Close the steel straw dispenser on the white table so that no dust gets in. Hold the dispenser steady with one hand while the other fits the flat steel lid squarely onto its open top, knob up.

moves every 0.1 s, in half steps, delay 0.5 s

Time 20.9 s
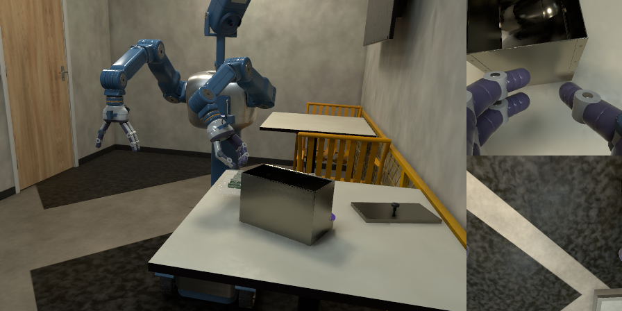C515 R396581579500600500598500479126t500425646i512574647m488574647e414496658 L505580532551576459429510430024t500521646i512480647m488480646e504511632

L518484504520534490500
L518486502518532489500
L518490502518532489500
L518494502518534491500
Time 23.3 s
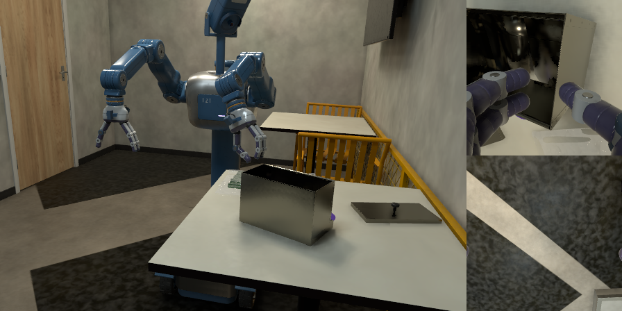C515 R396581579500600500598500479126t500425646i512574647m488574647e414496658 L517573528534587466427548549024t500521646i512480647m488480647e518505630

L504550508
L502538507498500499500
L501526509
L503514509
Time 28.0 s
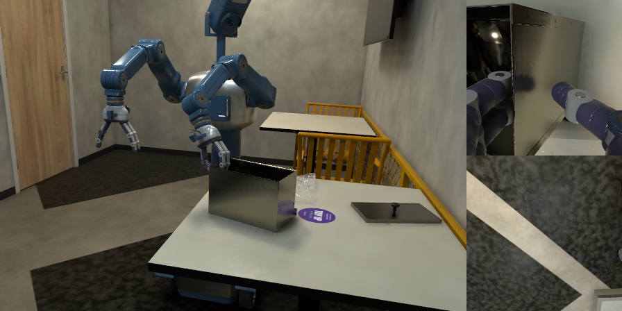C515 R397581578500600500598500479126t500425646i512574647m488574647e414496658 L489589542536586465427550546013t500515645i512484647m488485647e499508636

hold
Lm500501500
Li500506498
hold
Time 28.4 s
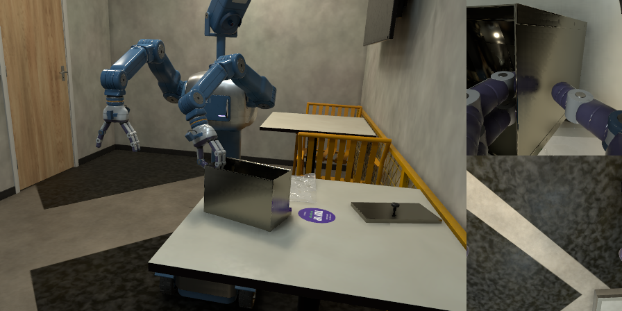C515 R397581578500600500598500479126t500425646i512574647m488574647e414496658 L487589544536586465427550547011t500515645i512486646m488487646e498508637

Li500505498m500498500
Li500504499m500497501
Li500503499
Li500502499
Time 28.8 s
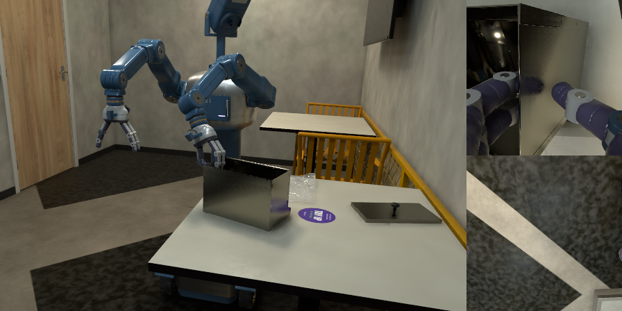C515 R397581578500600500598500479126t500425646i512574647m488574647e414496658 L486589544536586465427549547009t500515645i512488646m488488646e498508638

Lt500502501i500495502m500498501
Lt500514505i500483505m500486504
Lt500532506i500468506m500466505
Lt500548502i500451502m500451501
Lt500546496i500452496m500454496
Lt500529494m500469494
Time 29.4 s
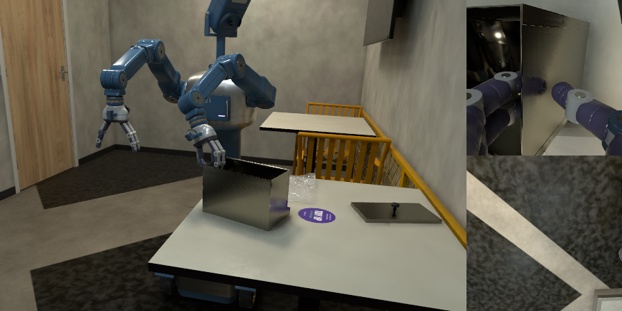C515 R396581578500600500598500479126t500425646i512574647m488574647e414496658 L486589544536586465427549547010t500515645i512489645m488486647e497508638

Lt500517495
Lm500494498
Lt500504499
Rt500499499i500501499m500501499
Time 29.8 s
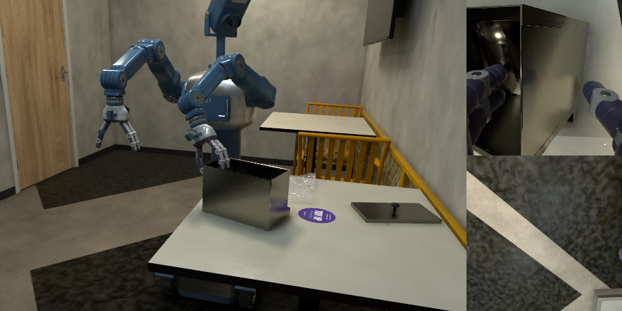C515 R396581578500600500598500479126t500425646i512574647m488574647e414496658 L486589544536586465427549547086t500552651i512451652m488448652e497508638

Rt500493496i500508496m500508496 Lt500499500i500499500
Rt500483490i500518491m500518491
Rt500477484i500524485m500524485
Rt500479483i500521485m500521485
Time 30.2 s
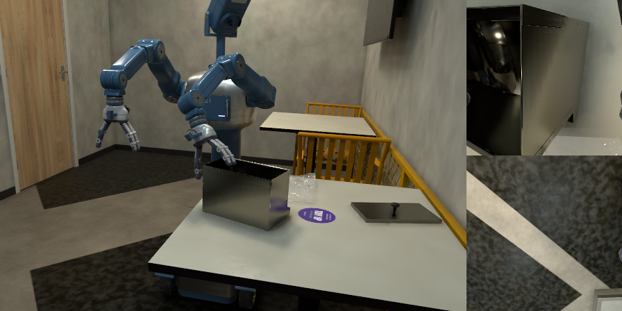C515 R396581578500600500598500479126t500425646i512574647m488574647e414496658 L486589544536586465427550547126t500575646i512427647m488427647e497508638

hold
Rt500494494
Ri500503498m500503498
hold
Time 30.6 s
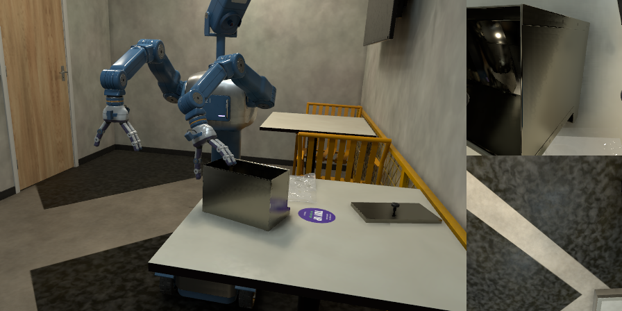C515 R396581578500600500598500479126t500415640i512585641m488585641e414496658 L486589544536586465427550547126t500575646i512426646m488426647e497508638

R509500505499502497500t500505504i500494503m500494503 L500488506t500491500i500510500m500510500
R526508504500508492500i500494504m500494504 L501464504t500488500i500512500m500512500
R545516504501514484500t500505504i500495503m500495503 L503436503t500489500i500511500m500511500
R562522503501520475500t500504504i500494503m500494503 L505412504498500499500t500491500i500511500m500511500
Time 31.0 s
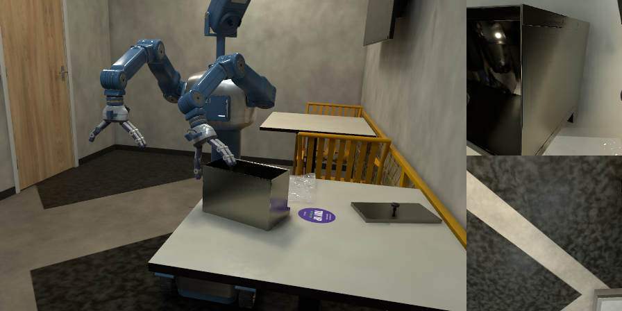C515 R396581578500600500598500479126t500398626i512600630m488600630e414496658 L486589544536586465427549547126t500575645i512426646m488426647e497508638

R573522502503522471500t500504504 L518406502497496501500t500493500i500511500m500511500
R575522501503524470500 L547414492493488502500t500494500i500511500m500511500
R576520499503524470500t500502501 L572434483489482501500t500494500i500511500m500511500
R574516498505526470500t500505503i500495503m500495503 L589452478487478502500t500493500i500511500m500511500
R571514499505526470500t500501501i500500501m500500501 L600464477485476502500t500493500i500511500m500511500
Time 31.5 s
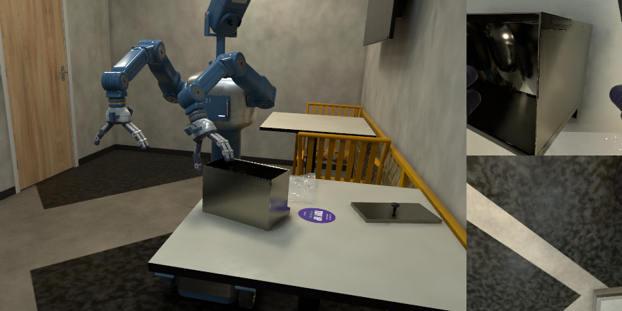C515 R401583578506600501596494473126t500402629i512596632m488596632e415497657 L486582543536586465427550547110t500564646i512437647m488438647e498506639

R570510499505526470500t500504503i500497502m500497502 L603476480485476502500t500492500i500512500m500511500
R566506498507524471500t500508505i500494503m500494503 L602482484485476502500t500491500i500512500m500512500
R564506495509524471500t500499500i500501499m500501499 L603488484485476502500t500491500i500505500m500505500
R563504495509526471500 L605492487485476502500t500491500i500505500m500505500
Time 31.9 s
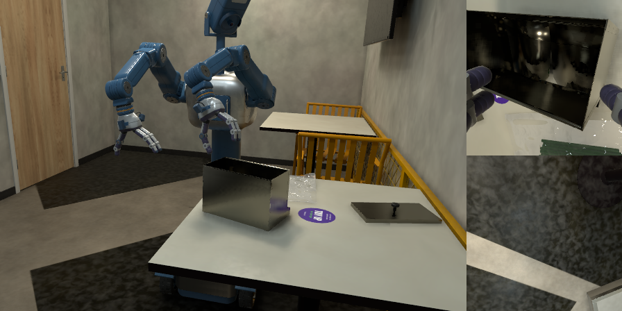C515 R417588577526596500587476457126t500406633i512591635m488591635e417500655 L494565540538585464423551538089t500556646i512450647m488450647e504500640

R561502494509526471500t500495497 L608496490485476502500t500491500
R559500493509526471500 L609496494483476501500t500499499i500503499m500504499
R557500493509526471500 L608498498483476501500t500490498i500510498m500510498
R553498492511526472500 L607502500484476503500t500498500i500501500m500501500
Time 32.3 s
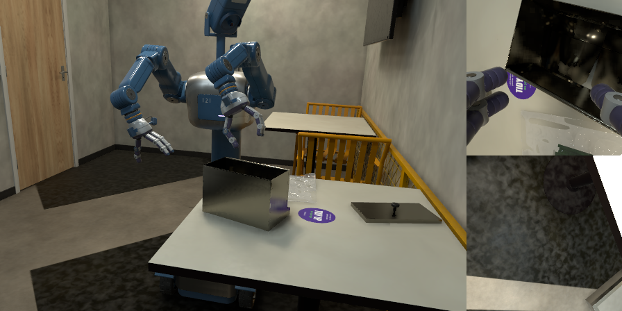C515 R432591575546589498571462441126t500411636i512588637m488588637e419502653 L515559534543582463417552519067t500547646i512463647m488463647e514496637

R549496490511526472500 L610506505484476503500t500488498i500507499m500507499
R547496490510524474500 L609508507484476503500t500499501i500496501m500496501
R545494491512524474500 L608512511484478503500
R541494490513524473500 L607516515486478504500t500503501
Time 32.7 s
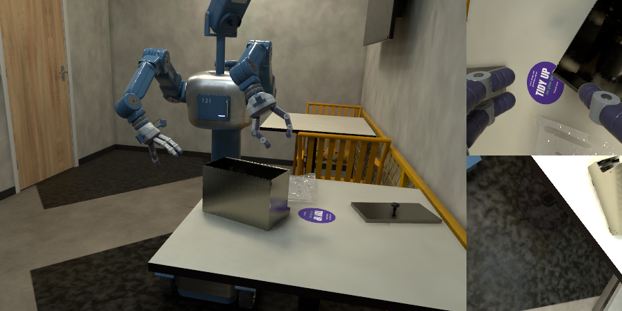C515 R443591573560580494553455428126t500408635i512590636m488590636e421505651 L535558531547580462414551501053t500538646i512467647m488467647e526494635

R540494487513526473500 L605520520486478504500
R536494486512526474500 L602524522484478505500
R534492486513526473500 L605530527483478507500
R531492487513524473500 L602534530485478508500
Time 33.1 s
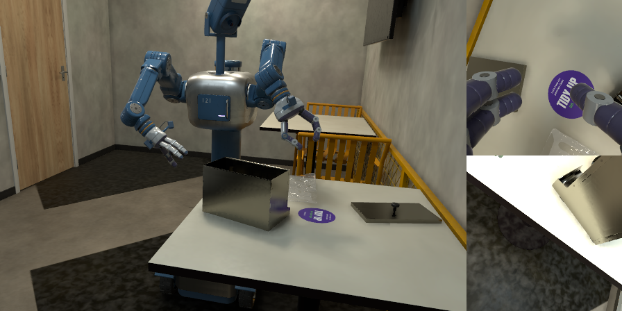C515 R456591569574566487526454415126t500408634i512590636m488590636e423508650 L560560529552577462414547478039t500530645i512473646m488473646e540494635

R530494486515524473500 L599540533485478508500
R526494485515524473500 L595546538484478510500
R522494484515524473500 L590552541484480512500
R519494485514524475500 L585556544484480512500
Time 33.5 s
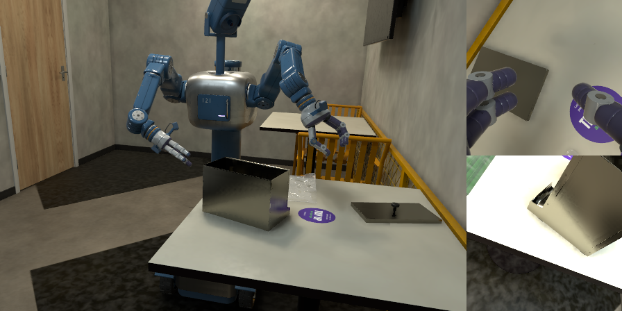C515 R464590565582553478501460408126t500408634i512590635m488590636e425511648 L582564531554575462417540460046t500533646i512469647m488469647e554495636

R517496485515526473500 L581562549483480514500
R513496485514524475500 L568564549483482514500
R511498487514520477500 L558564550484482516500
R507498490512518481500 L544556545487486515500
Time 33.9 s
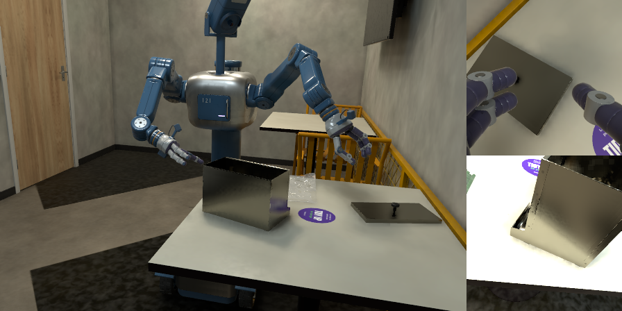C515 R469589560586540468478472407126t500408634i512590635m488590636e427514647 L602573536554575462422528444047t500533646i512469647m488469647e569499639

R504498493509514484500 L530544537490490512500
R503498497506510489500 L520530529493492508500
L510512520
hold
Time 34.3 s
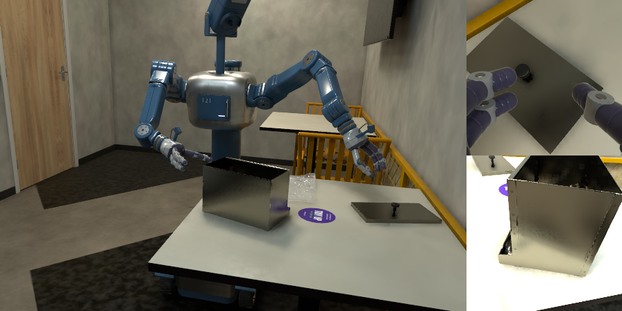C515 R472588555585528456458488410126t500408634i512590635m488590636e429517646 L618586544552575459428513432047t500533646i512469647m488469647e585506644

hold
hold
hold
R504496508
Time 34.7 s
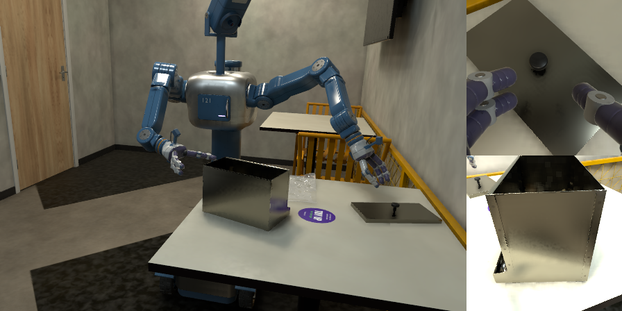C515 R473588552583522449448500415126t500408634i512590635m488590636e430519645 L625596549548577457433501426047t500533646i512469647m488469647e593512649

R504494508
hold
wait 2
R515512500t500501501 L511512504t500498500i500502500m500502500
R530526493t500505503i500498501m500498501 L523530495t500493498i500505499m500505499
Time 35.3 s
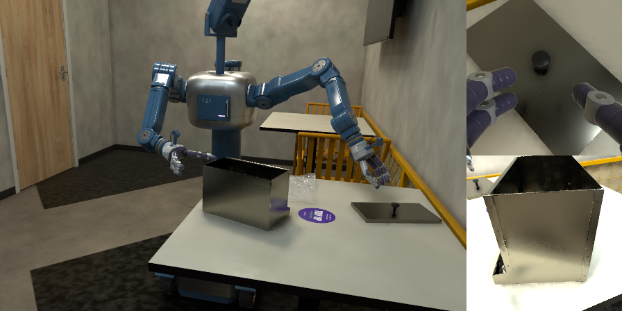C515 R473588552583521449447500415126t500408634i512590635m488590636e431519645 L625597549548577457433500425047t500533646i512469647m488469647e594512649

R546540481t500504503i500497503m500497503 L532548485t500496499i500503499m500503499
R552542474499500497500t500505503i500497502m500497502 L536556480t500491498i500507499m500507499
R551534478t500500501i500498502m500498502 L533548483498500499500t500502501i500499501m500499501
R542518486t500505503i500497502m500497502 L524534491i500498501m500498501
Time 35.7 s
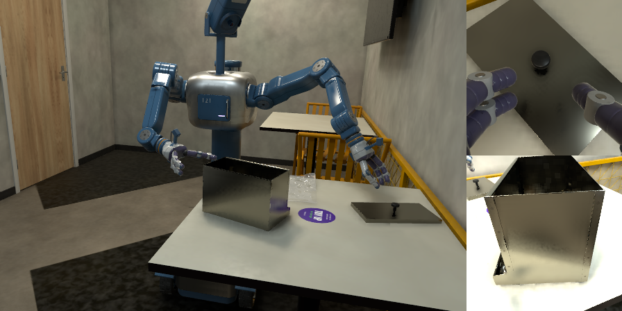C515 R474588552583521449447500415126t500408634i512590635m488590635e431519645 L625597549548577457433500425047t500533646i512469647m488469647e594512649

R532506493t500499499i500500501m500500501 L517522499
R523500501t500499499 L509512505
R513498506 L503504509
R506496508
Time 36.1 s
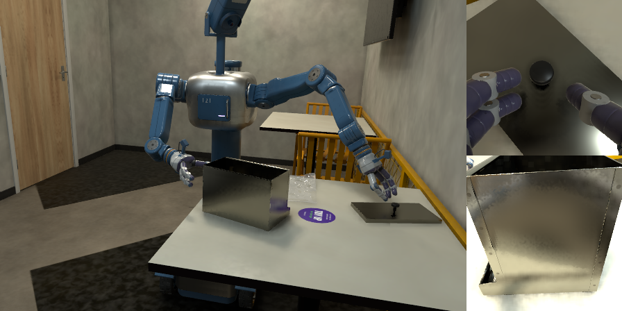C515 R482597547583521449448500415126t500412637i512588637m488588637e434529643 L632608544548577458433500425034t500526644i512474646m488474646e589518641

hold
hold
hold
Lm500499500
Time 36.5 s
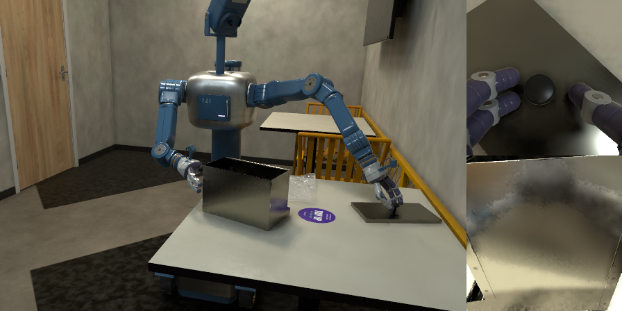C515 R488599543583521449447500415126t500412637i512588638m488588638e436537642 L636613540548577457433500426041t500530645i512471647m488472647e585526635

Rt500504503i500492505m500492505 Lt500495500i500505500m500505500
hold
Rt500505503i500492504m500492504 L499498516t500495500i500505500
Rt500505503i500493504m500493504 Lt500495500i500505500m500505500
Rt500504503i500494503m500494503 Lt500495500i500505500m500505500
Rt500503502 Lt500495500i500505500m500505500
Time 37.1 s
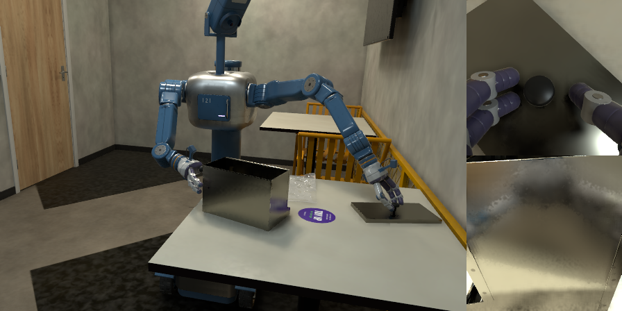C515 R488599543583520448447500415126t500412637i512588639m488588639e436538642 L636613540548577457433500426041t500530646i512471647m488472647e585526635

Rt500504502i500495502m500495502 Lt500495500i500505500m500505500
Rt500505502 Lt500495500i500505500m500505500
Rt500504503i500496501m500496501 Lt500495500i500501500m500505500
Rt500504502i500498500m500494500 Lt500499500m500505500
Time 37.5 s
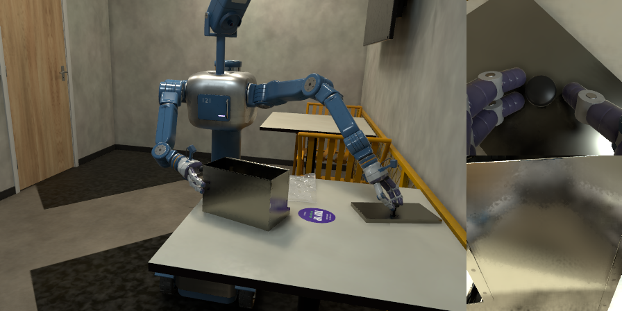C515 R488599543583520448447500415126t500418641i512578644m488578644e436538642 L636613541548577457433500426029t500523645i512477647m488476647e585526635

Rt500505501i500499500m500499500 Lt500501500m500505500
Rt500506500 Lm500505500
Rt500502501i500496501m500496501 Lm500505500
Rt500507503i500489503m500487503 Lm500506500
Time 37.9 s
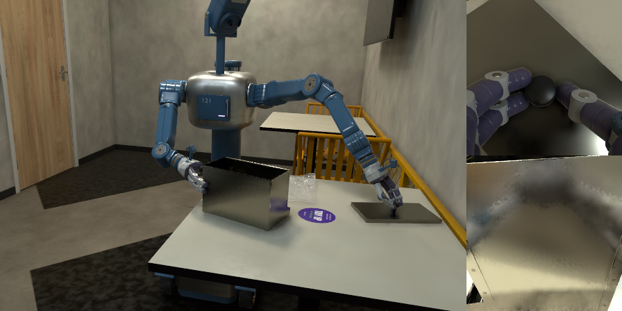C515 R488599543583520448447500415126t500423644i512574646m488573646e436538642 L636613541548577457433500426020t500518646i512482647m488480647e585526635

Rt500514505i500483504m500481504 Lm500506500
Rt500518505i500483504m500482504 L498498514m500506500
Rt500518505i500485504 Lm500507499
Lm500507499
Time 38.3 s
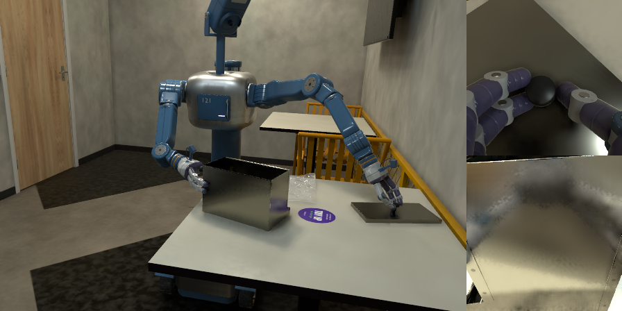C515 R488599543583520448447500415126t500428645i512573646m488573646e436538642 L636613541548577457433500426019t500519646i512481647m488485647e585526635

L498492514m500507499
L498482514500498500500t500492497i500506498m500506497
L500466515t500485495i500510497m500510495
L500452515t500481492i500513495m500514493
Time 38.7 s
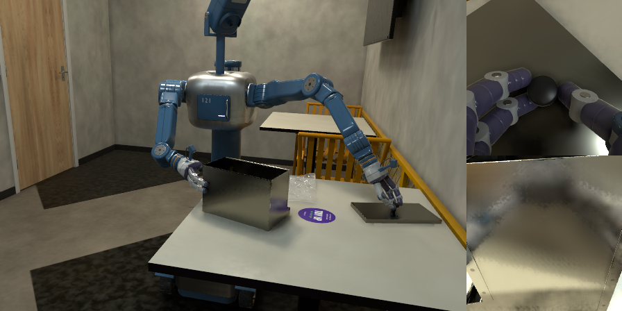C515 R488599543583520448447500415124t500428646i512570647m488569646e436538642 L636613541548577457433500426018t500520646i512481647m488488648e585526635

L497454516t500482492m500514493
L498470514t500482492i500513495m500515493
Lt500483493
hold
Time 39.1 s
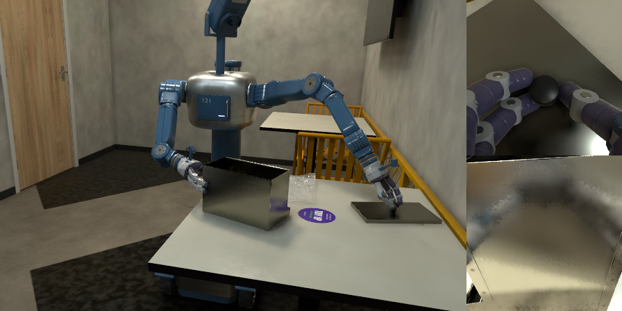C515 R488599543583520448447500415125t500428646i512570647m488569646e436538642 L636612540548577457434500425015t500519646i512484646m488490648e585525635

hold
hold
hold
L497492516
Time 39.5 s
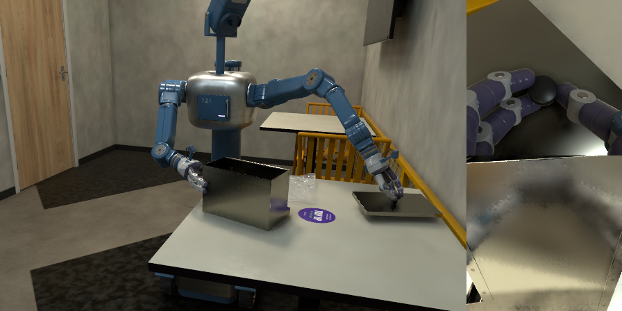C515 R488599543583520448447500415125t500428646i512570647m488570646e436538642 L636605541548577457434500425012t500517645i512484646m488491647e586522638

hold
hold
L498494514
hold
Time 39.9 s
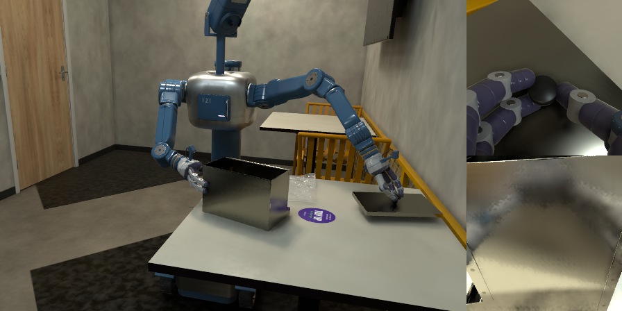C515 R488599543583520448447500415125t500428646i512570647m488569646e436538642 L636605540548577457434500425012t500517645i512484646m488491647e586522637

L498490514
L495468515
L489444515498500499500
L473422512496502499500
L457410511494506498500
L440412510494508498500
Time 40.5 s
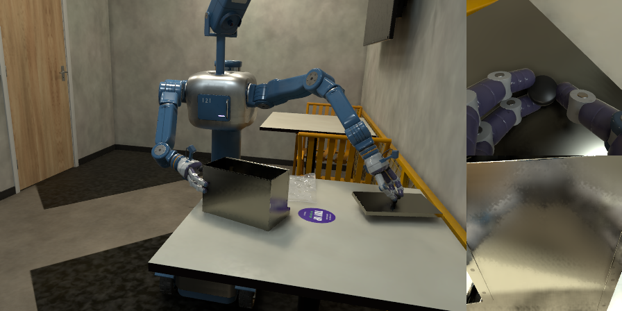C515 R488599543583520448447500415125t500428646i512570647m488569646e436538642 L636605540548577457434500425012t500517645i512484646m488491647e586521638

L430422509494510498500
L420436506494510498500
L414444506494512500500
L408452505494514500500
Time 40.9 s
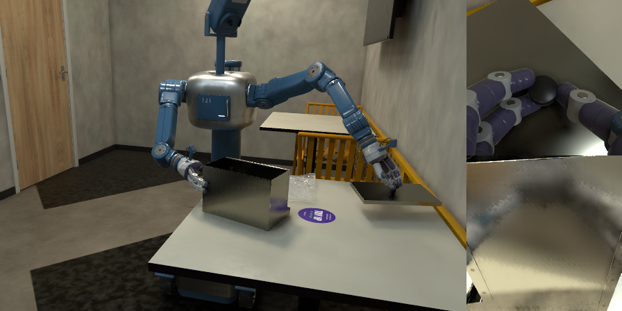C515 R488599543583520448447500415125t500428646i512570647m488570646e436538642 L633596540548576456433499426012t500517645i512484646m488491647e588516641

L406458504494514500500
L403464501496514501500
L401470500498514499500
L400474498500514500500
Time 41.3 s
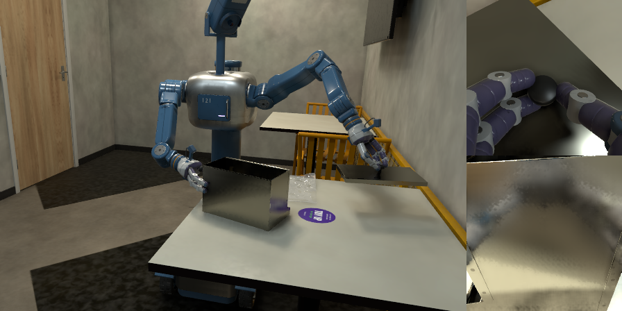C515 R488599543583520448447500415125t500428646i512570647m488570646e436538642 L616579539545573448427496432012t500517645i512484646m488491647e588505648

L400480498500516500500
L400484498499516502500
L398488497499516502500
L398490497500514500500
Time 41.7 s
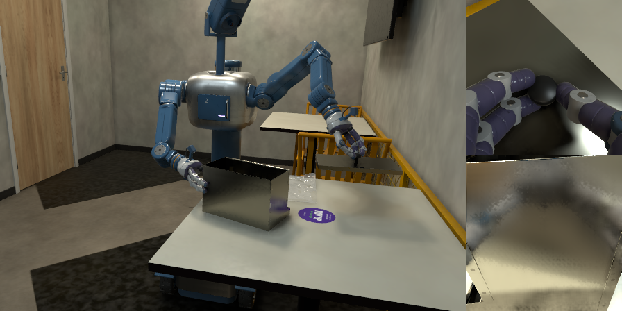C515 R488599543583520448447500415125t500428646i512570647m488570646e436538642 L596570537539570441420494440012t500517645i512484646m488491647e582496651

L398494497500514500500
L396496497499516502500
L396498497499516502500
Rt500516505m500482504 L399498495500516500500
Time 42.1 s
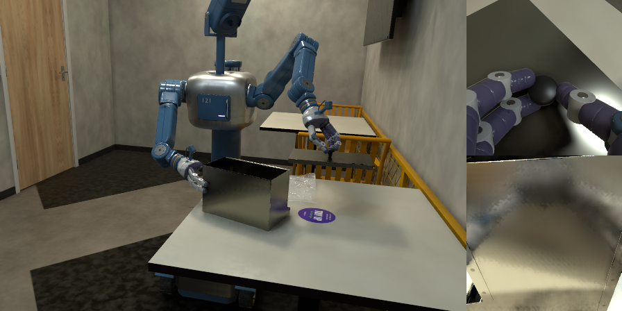C515 R488599543583520448447500415125t500428646i512570647m488570646e436538642 L574566535532570437414493449012t500517645i512484646m488491647e570488649

L399498495500516500500i500514495m500514494
L395500494499516502500
L399500495499514502500
L413506498499512502500
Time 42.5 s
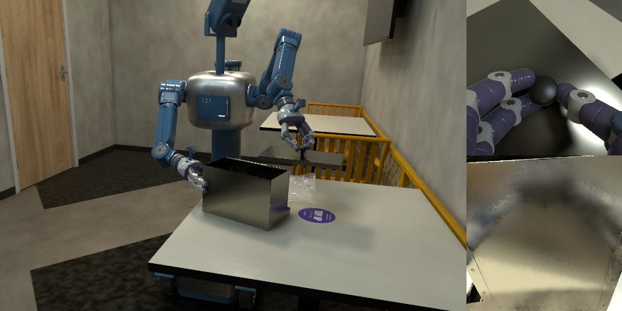C515 R488599543583520448447500415125t500428646i512570647m488570646e436538642 L551566533526570434409494458012t500517645i512484646m488491647e553483646

L427510498499510502500
L444512499497508501500
L458512501498506499500
L474510504
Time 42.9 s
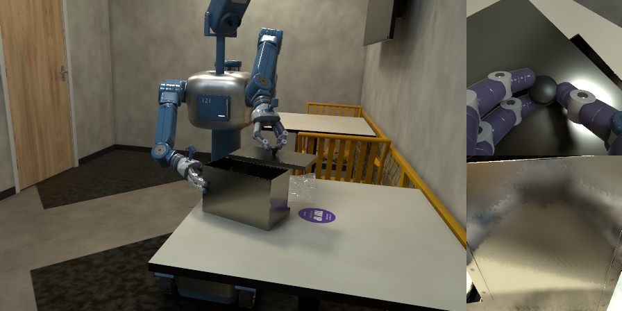C515 R488599543583520448447500415125t500427646i512570647m488569646e436538642 L532566531519571432406494467012t500517645i512484646m488491647e536483645

L486510506500502500500
L496504505
L500500506
hold
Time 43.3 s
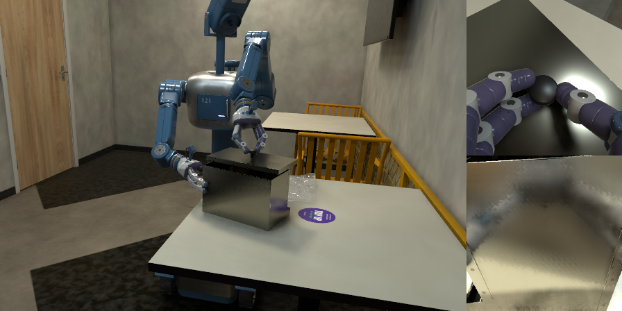C515 R488599543583520449447500415125t500427646i512570647m488569646e436538642 L514568529514570430404494474012t500517645i512484646m488491647e523486644

hold
hold
hold
hold
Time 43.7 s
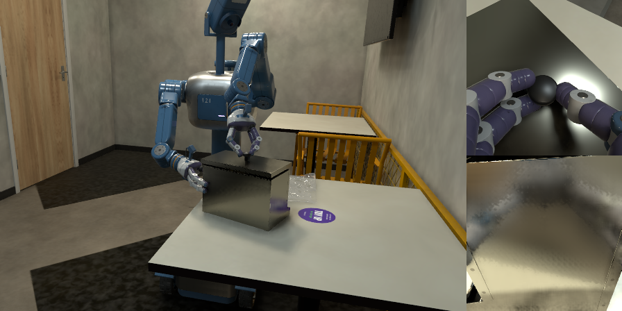C515 R488599543583520449447500415125t500427646i512570647m488569646e436538642 L511571529513571430403494475012t500517645i512484646m488491647e520487643

L505496506
hold
L504498508
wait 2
L504498508
L506504508499500502500
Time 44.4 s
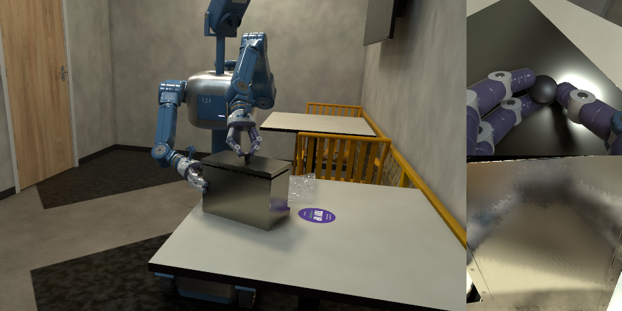C515 R488599543583520449447500415125t500427646i512570647m488569646e436538642 L511570529513571430403494475012t500517645i512484646m488491647e520487643

L506508508
L504510508
L501508509
L501508509
L504510508
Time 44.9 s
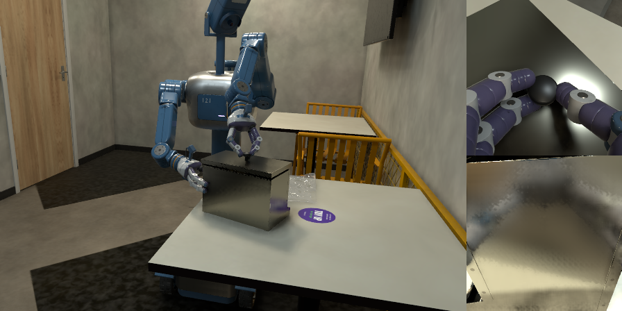C515 R488599543583520449447500415125t500427646i512570647m488569646e436538642 L511571529513571430403494475012t500517645i512484646m488491647e520487643

L504510508
L504510508i500514494m500513495
L501508509
L501506509
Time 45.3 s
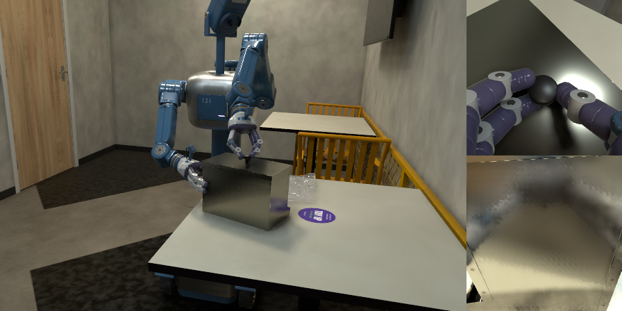C515 R488599543583520449447500415125t500427646i512570647m488569646e436538642 L511573529512571431403493475012t500517645i512484646m488491647e521488642

L504504508
L504504508
L504498508
hold
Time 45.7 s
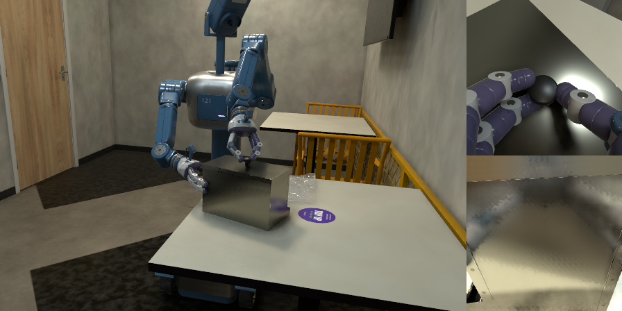C515 R488599543583520448447500415125t500427646i512570647m488569646e436538642 L511575529512571431403493476012t500517645i512484646m488491647e521489641

hold
hold
hold
hold
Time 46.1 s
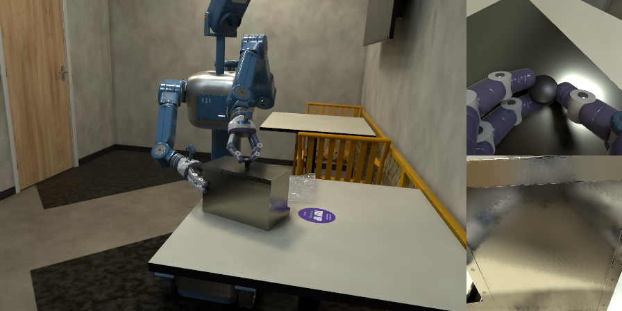C515 R488599543583520449447500415125t500428646i512570647m488569646e436538642 L511576529512571430403493476012t500517645i512485646m488491647e521489641

Rt500513504i500488503m500485504 Lt500487495i500512496m500510496
Rt500505502i500496502m500494502 L503498505t500495498i500505498m500504498
Rt500499500i500501500m500501500 L503496505t500501500i500499500m500499500
Rt500497499i500503500m500503500 Lt500503500i500497500m500497500
R503494511t500496498i500504499m500504500 L504494508t500505500i500495500m500495500
Rt500490494i500510495m500511495 L503492509t500512500i500487500m500481499
Rt500490494i500509495m500509496 Lt500510500i500490500m500480498
R502494513t500495497i500506497 L502496507t500505500i500495500m500482498
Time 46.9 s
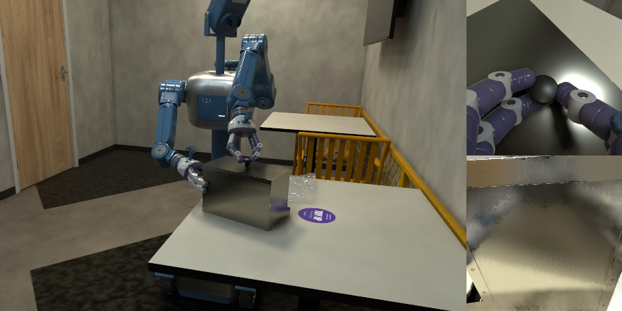C515 R488599543583520449447500415126t500427646i512570647m488570646e436538642 L511576529512571431403493475013t500518645i512484646m488491647e521489641

Rm500502499 Lm500495500
L503498505m500502500
Rt500501501 L502496507t500499500
Lm500503500
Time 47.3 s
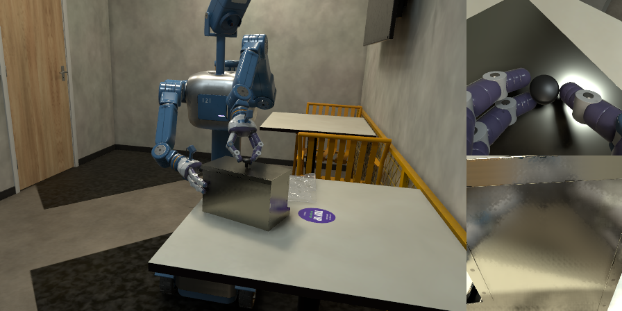C515 R488599543583521448447500415126t500422644i512576645m488576645e436538642 L512575529512571430403493475025t500524646i512479646m488484648e521488642

L502494507
R500494513 L502492507
R490494518 L501484511
R477494526 L499474516
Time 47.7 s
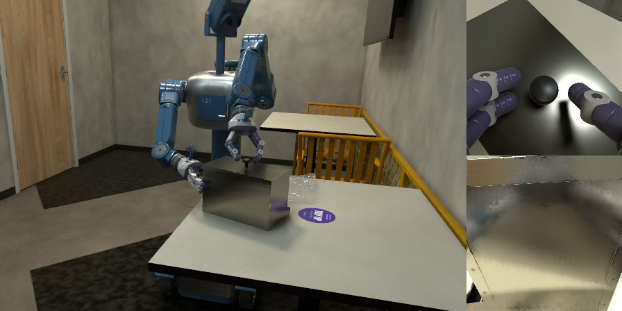C515 R488599543583520448447500415126t500417640i512582642m488582642e436538642 L512574529512571430403493476040t500529646i512473646m488470646e521488642

R456488539 L497452524
R439482548 L497432530
R431472552 L495424534
R434468549 L495426534
